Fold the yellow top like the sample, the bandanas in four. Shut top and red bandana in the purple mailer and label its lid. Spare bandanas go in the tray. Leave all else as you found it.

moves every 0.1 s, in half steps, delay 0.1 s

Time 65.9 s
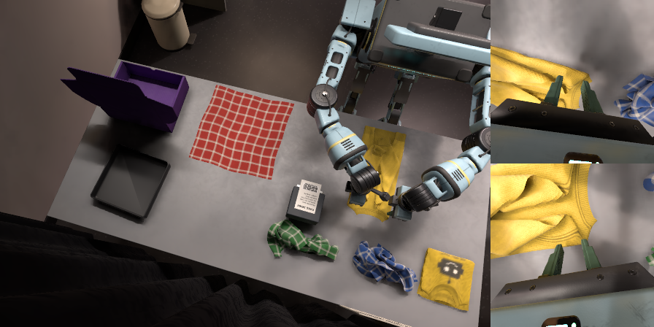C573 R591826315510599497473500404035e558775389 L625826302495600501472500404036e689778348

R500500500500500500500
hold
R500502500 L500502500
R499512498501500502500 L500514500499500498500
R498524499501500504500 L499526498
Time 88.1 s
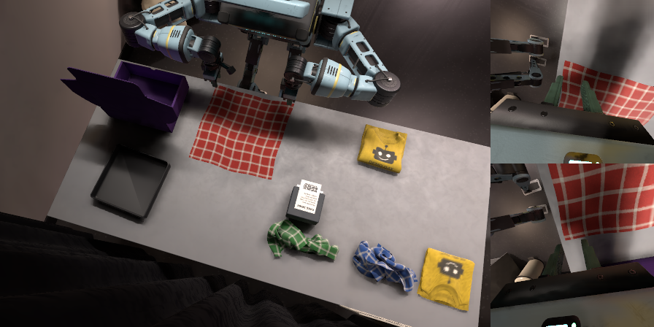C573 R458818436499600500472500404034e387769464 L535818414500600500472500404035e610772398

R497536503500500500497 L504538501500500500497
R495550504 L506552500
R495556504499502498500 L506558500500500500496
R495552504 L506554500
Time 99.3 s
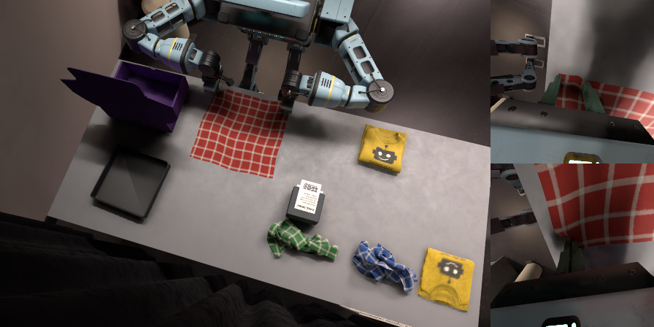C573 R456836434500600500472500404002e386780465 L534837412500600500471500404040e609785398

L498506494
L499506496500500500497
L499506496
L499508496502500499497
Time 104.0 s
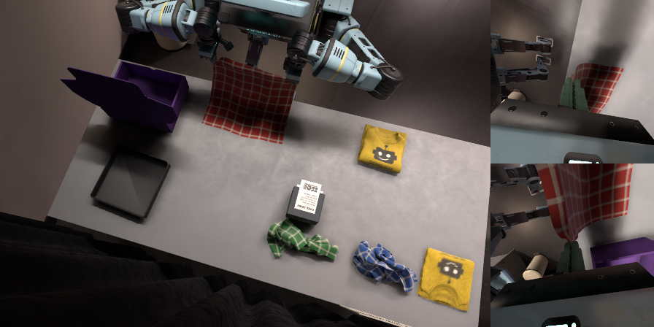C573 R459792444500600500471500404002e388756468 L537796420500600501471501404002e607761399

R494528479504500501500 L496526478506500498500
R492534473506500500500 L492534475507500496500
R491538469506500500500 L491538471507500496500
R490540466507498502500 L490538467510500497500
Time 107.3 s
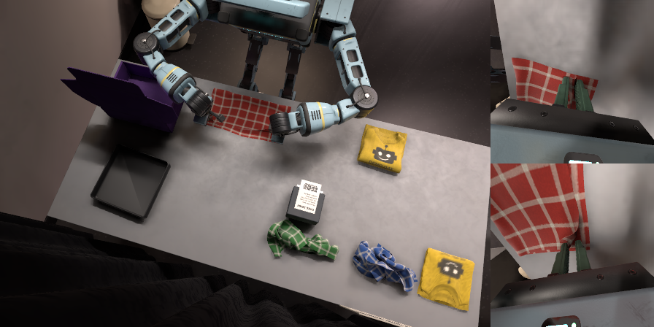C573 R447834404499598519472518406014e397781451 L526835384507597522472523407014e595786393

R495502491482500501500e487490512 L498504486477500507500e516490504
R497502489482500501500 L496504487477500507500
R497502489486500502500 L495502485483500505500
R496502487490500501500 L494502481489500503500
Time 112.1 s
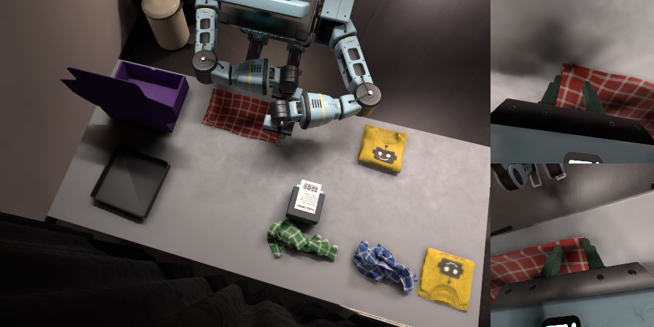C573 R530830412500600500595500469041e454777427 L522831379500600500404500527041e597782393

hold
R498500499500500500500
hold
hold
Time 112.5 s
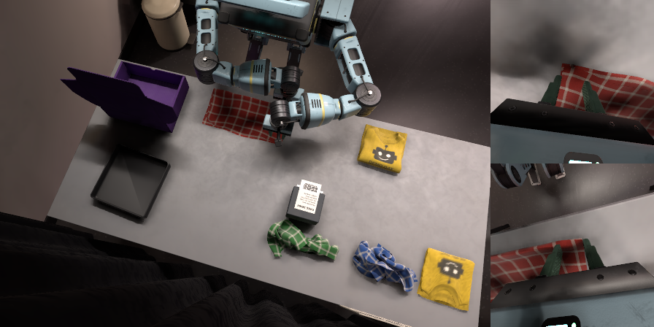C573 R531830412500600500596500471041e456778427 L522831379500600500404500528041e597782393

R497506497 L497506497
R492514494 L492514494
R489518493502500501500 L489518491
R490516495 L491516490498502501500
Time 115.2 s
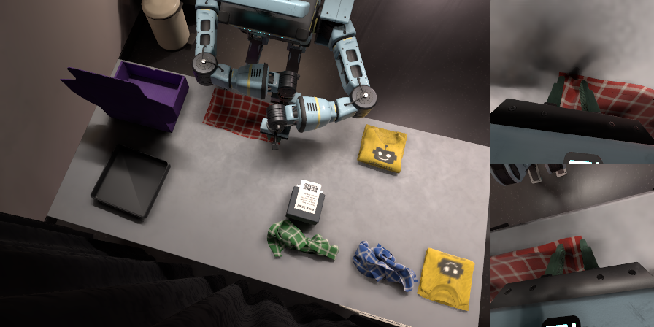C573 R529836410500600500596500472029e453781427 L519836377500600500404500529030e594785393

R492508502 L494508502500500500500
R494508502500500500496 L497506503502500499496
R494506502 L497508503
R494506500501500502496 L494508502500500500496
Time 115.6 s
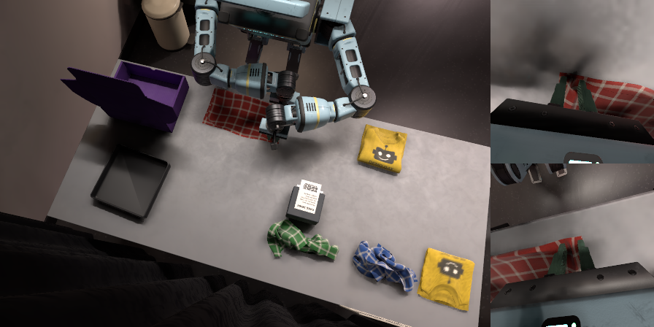C573 R528836411500600500596500472022e452781427 L518836378500600500404500529022e593785393

R494508500
R494506500501500502496 L496508501501500502496
R492506502 L494508502
R492508502502500499495 L494508502502500499495
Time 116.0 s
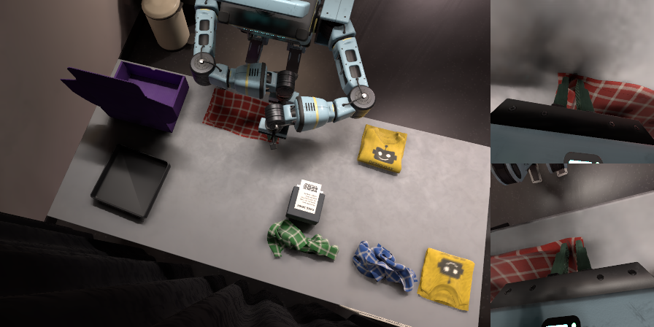C573 R527836411500600500596500472015e452781427 L517836378500600499404500529015e593785393

L495508504
R494506500501500502495 L495508504500500500495
R492508500501500502495 L494508502500500500495
L496508501
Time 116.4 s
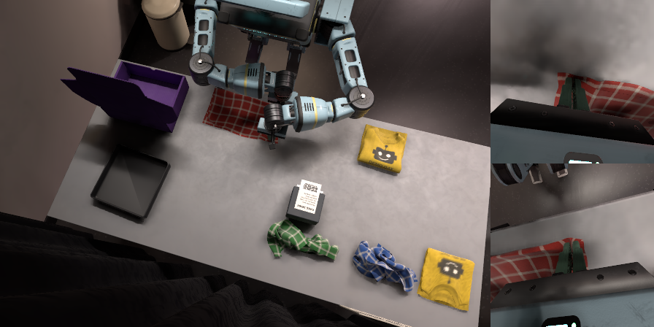C573 R526836411500600500596500472004e451781428 L516836378500600500404500529003e592786392

R494506502
hold
hold
hold
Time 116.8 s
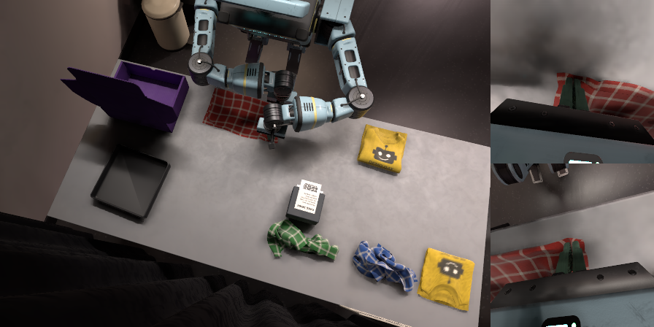C573 R525836411500600500596500472004e450781428 L516836378500600500404500529003e591786392

L498500501
L500494500502502501509
L502490499
L506490498500500500528
L510492497
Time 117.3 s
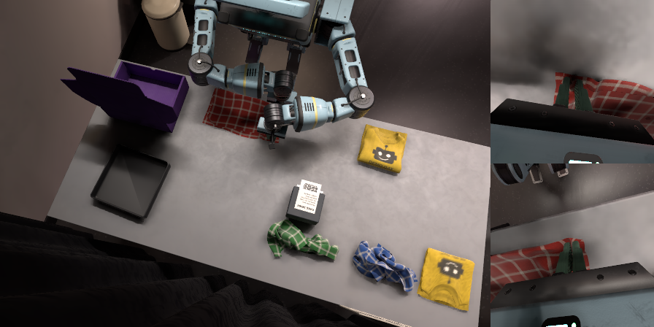C573 R525836411500600500596500472004e450781428 L516835378500600501404499529019e591785392

L511494497500500500520
L513498496
L511500497
L506500498
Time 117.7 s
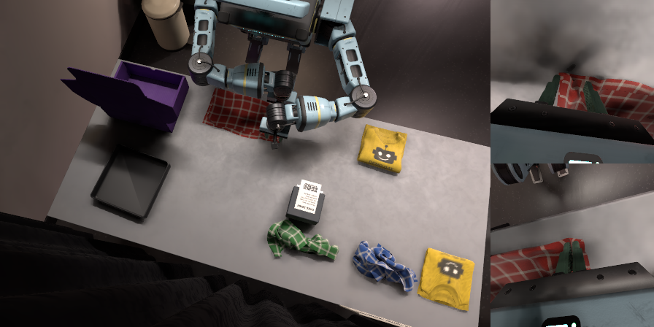C573 R525836411500600500596500472004e450781428 L519834378500600500404499529046e594785393

hold
L500500500
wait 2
L497506503
L492512507
L488514508
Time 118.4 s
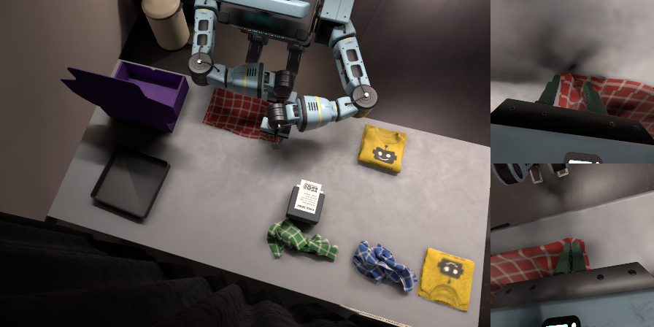C573 R525836411500600500596500472004e450781428 L519834378500600500404499529046e594785393

L489514505
L495514504
L499516502
hold
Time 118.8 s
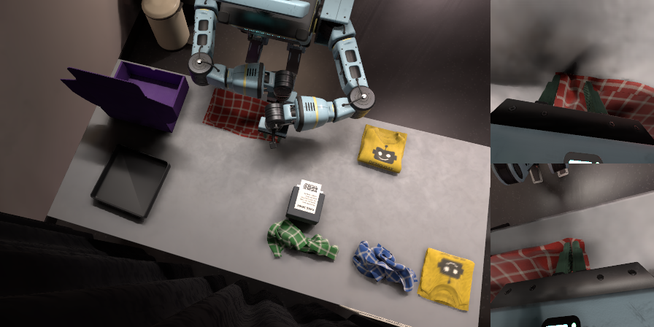C573 R525836411500600500596500472004e450781428 L517836379500600500404500529046e593786393

L499512502
L498510501
L500508500
hold
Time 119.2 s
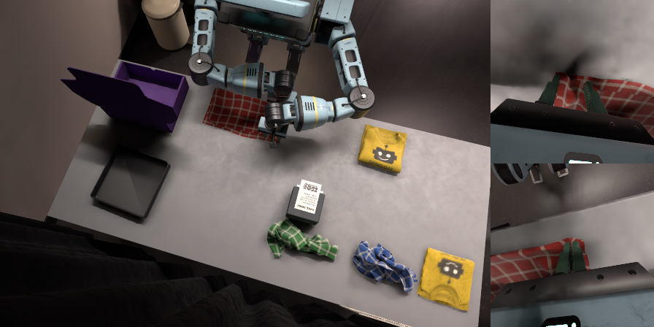C573 R525836411500600500596500472004e450781428 L517836379500600500404500529046e592786393

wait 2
R498502499
R498496499
R499486496
R499478496500502500500
R499476498
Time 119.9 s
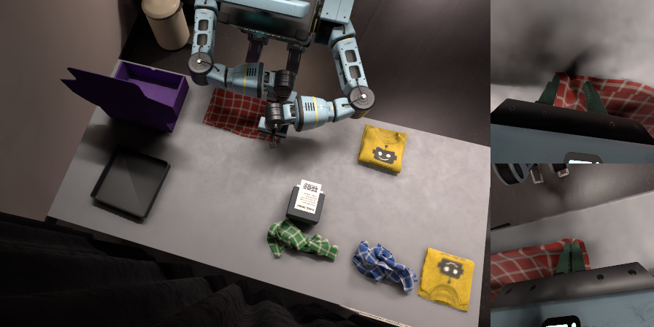C573 R525835411500600500596500472003e450780428 L517836379500600500404500529046e592786393

R499478498
R501482496
R501486496501500502500
hold
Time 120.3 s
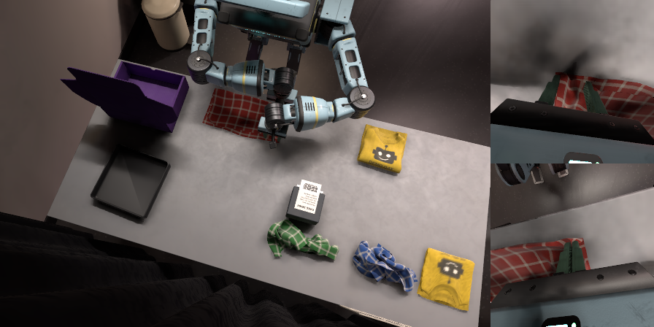C573 R525830411500600500596500471003e450778428 L517836379500600500404500529046e592786393

R500498500
hold
hold
L501500502
L501494502501500502510
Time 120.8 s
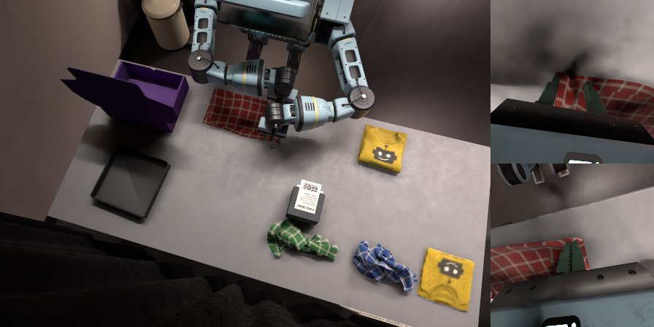C573 R525829411499600501596501471003e450777428 L517836379500600500404500529046e592786393

L499490502
L495488504500500500525
L489490505
L483494507500500500516
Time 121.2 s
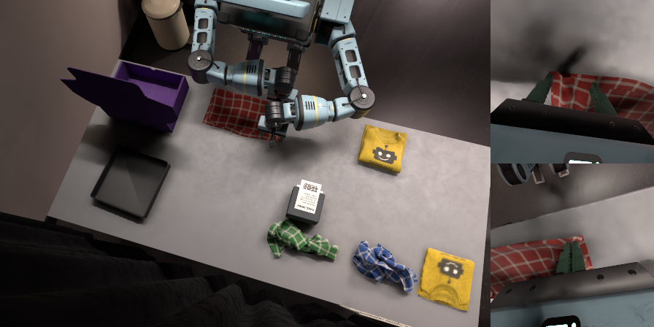C573 R525829411499600501596501471002e450777428 L516834380500600500404499529075e592785393

L480496510
L482498510
L489500505
hold
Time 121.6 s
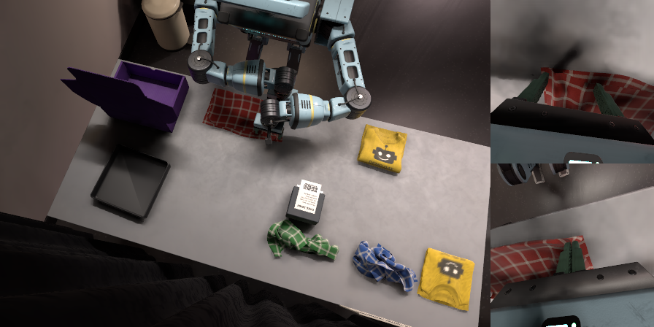C573 R525829411499600501596501471002e450777428 L513834382499600500404499529086e589785392

hold
hold
R498502501492500500500
R499504502486500502500
R497504503484500503500
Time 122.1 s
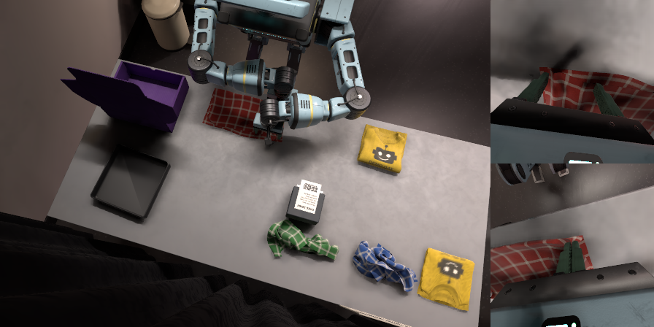C573 R525829411499600498596500471002e450777428 L512834382499600500404499529086e588785392

R497502503485498505500
R498500501490500503500
hold
hold
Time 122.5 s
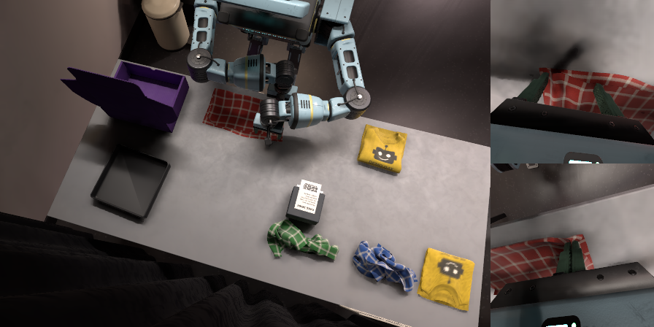C573 R524830411497599488596500471002e450775428 L512834382499600500404499529086e588785392

hold
L502506501
L504512505
L507516508
L505516509
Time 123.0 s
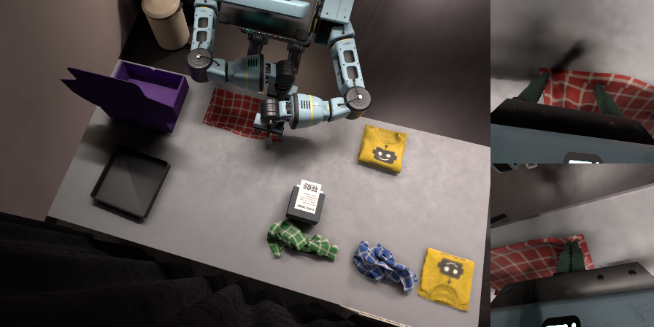C573 R524830411497599488596500471002e450775428 L513835382499600500404499529086e589786392

L502516506
L501518502
R499502498 L501514502
L501510502
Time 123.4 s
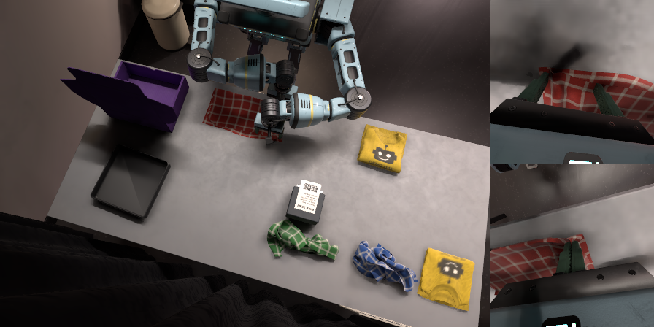C573 R524829411497599488596500471002e450775428 L514836383500600499404500529086e589787392

L501508502
hold
hold
L501506502
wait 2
R494500502
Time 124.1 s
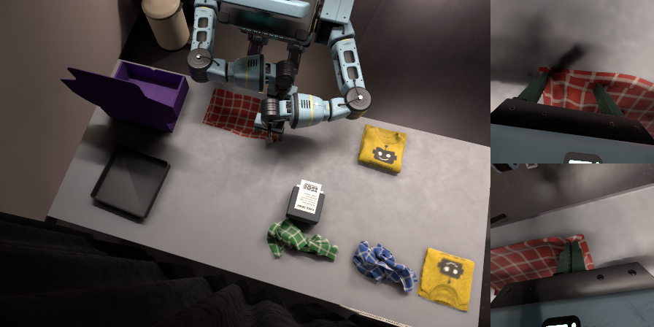C573 R524830411497599488596500471002e450775428 L514836383500600500404500529086e589787392

R488500502
R484500503
R482500503
R482500503501498502500
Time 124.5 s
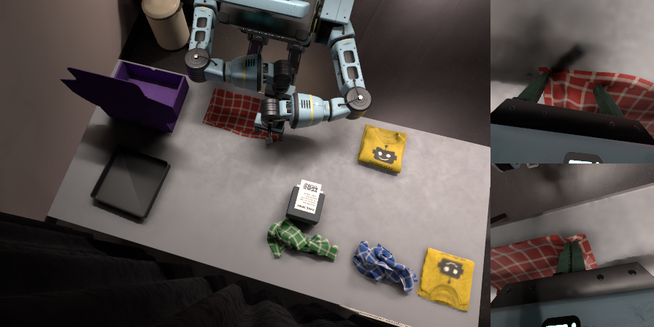C573 R522830412497599488596500471002e448775428 L514836383500600500404500529086e589787392

R486500502
R492500500
hold
hold
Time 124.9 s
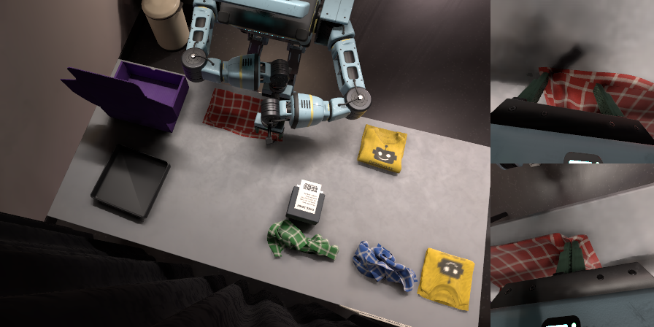C573 R519830412496599488596500472002e445775428 L514836383500600500404500529086e590787392

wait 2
L500508500
L498508501502500501495
L497506503
L495506504501500502495
L492508502
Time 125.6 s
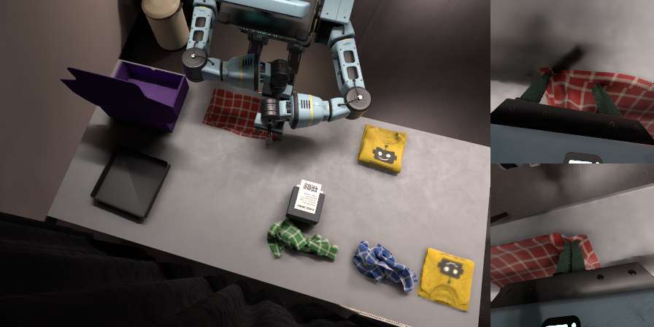C573 R519830412496599488596500472002e445775428 L514836383500600500404500529081e589787392

L492506502502500501496
L492506502
L494506502501500502496
L494508502
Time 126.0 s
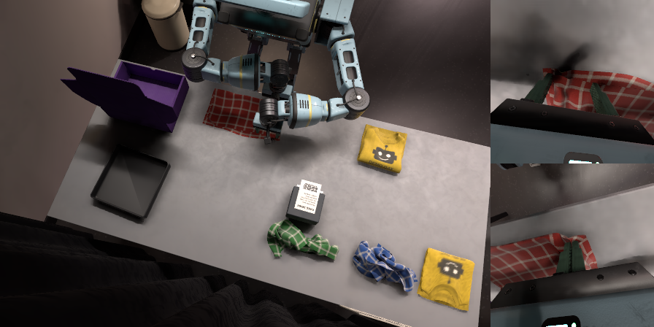C573 R519830412496599488596500472002e445775428 L512836384500600500404500529073e588787392

L494506502501500502494
L495506504
L494506502502500501496
L492508502
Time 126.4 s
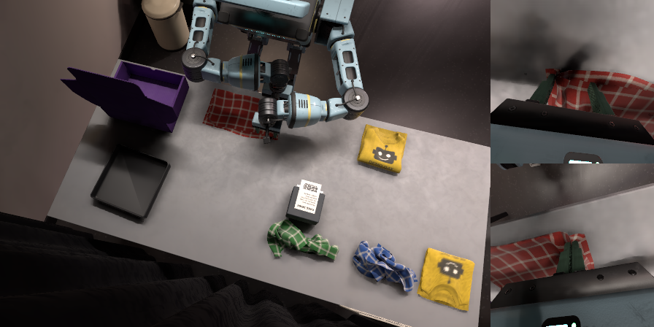C573 R519830412496599488596500472002e445775428 L511836384500600500404500529063e587787392

L492506502501500502496
hold
L494506502501500502495
L492508502
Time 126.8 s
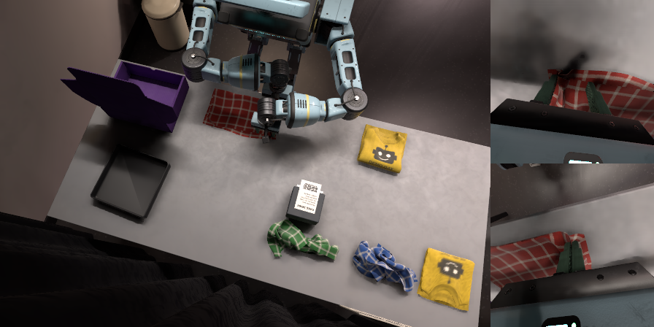C573 R519830412496599488596500472002e445775428 L510836384500600500404500529055e586787392

L492506502502500501495
L495506504
L494506502501500502496
L494508502
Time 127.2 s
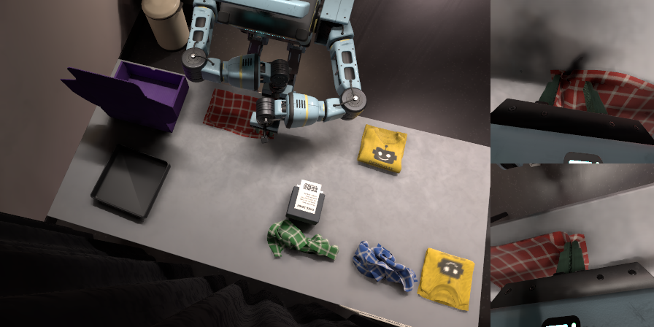C573 R519830412496599488596500472002e445775428 L509836385500600500404500529045e585787392

L494508502500500500495
L494506502
L494506502502500501496
L494506502
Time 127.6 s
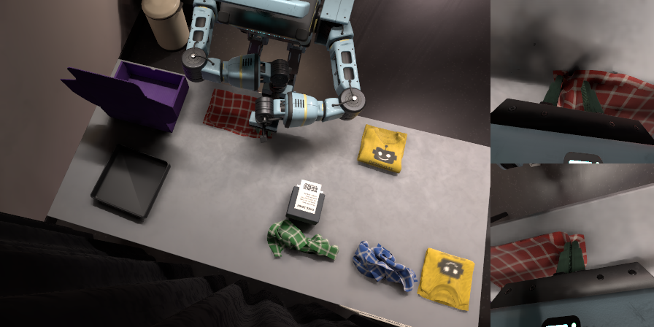C573 R519830412496599488596500472002e445775428 L508836385500600500404500529037e584787392

L494506502501500502495
L492506502
L492508502500502500495
L494508502
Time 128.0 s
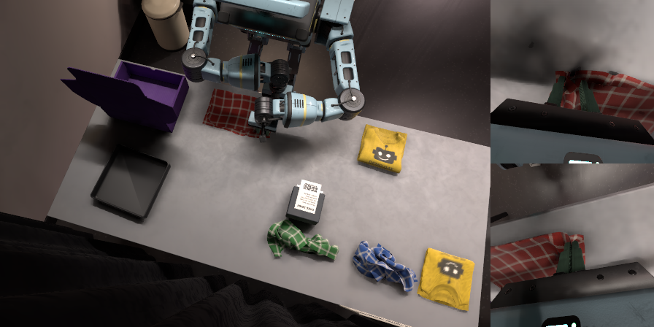C573 R519830412496599488596501472002e445775428 L507836385500600500404500528028e584787392

L494506502502500501495
L494506502
L494506502500500500496
L495508504
